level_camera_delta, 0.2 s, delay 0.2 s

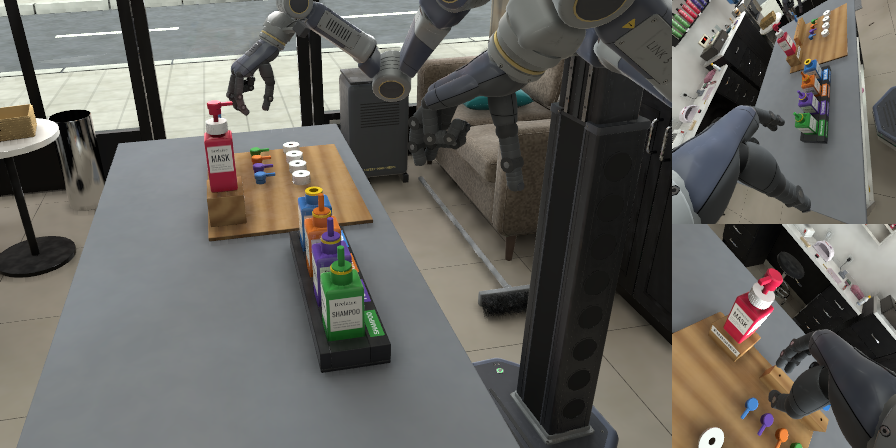R -191 421 1365, 0 100 0, -90 0 -43, 32, tips 15 23 124, 24 70 125, 6 70 125, -10 40 66, -22 39 59. L 135 276 655, 0 100 0, 70 0 -72, 96, tips 15 12 123, 23 -106 124, 6 -106 125, -10 -40 66, -21 -39 60. Base. Camera 627, -2 46 89, 100 3 0

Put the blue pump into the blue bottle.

R441504577501516500499t500500500i500500500m500500500r500500500l500500500 L500500500t500500500i499500500m500500500r500500500l501500500 B500500500
